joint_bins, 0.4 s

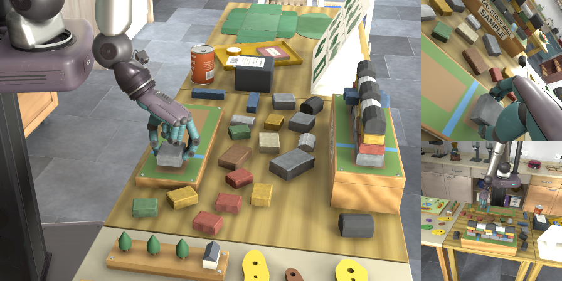R joints 24 39 -22 139 -35 -40 10, 332 -210 55, -3 -13 -99, 97 -25 0, 44, tips 15 16 124, 24 75 125, 7 75 125, -10 43 56, -22 42 51. Torso joints 630. Base. Camera 332 -1174 627, 7 87 -49, 100 -8 0

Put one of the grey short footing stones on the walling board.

121 139 127 128 145 118 120 77 128 128 128 128 128 128 128 128 128 128 128 128 128 128 128 128 128 128 128
